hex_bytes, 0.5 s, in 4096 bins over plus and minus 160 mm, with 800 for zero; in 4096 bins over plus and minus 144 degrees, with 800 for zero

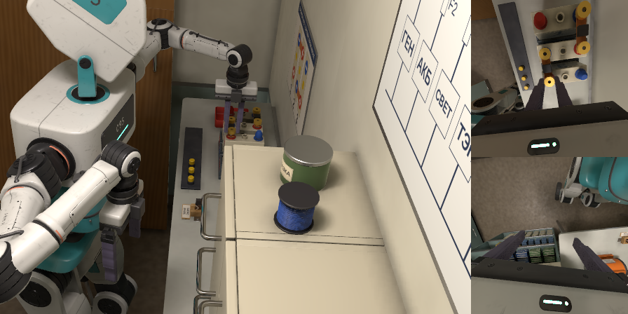R -158 965 938, 0 100 0, 23 0 97, 128. L 88 1066 1623, 0 100 0, 100 0 3, 26. Base. Camera 1253, 5 59 81, 100 -9 0

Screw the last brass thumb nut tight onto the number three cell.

8008008008008008000007FF8018018027FBB74D79800800800
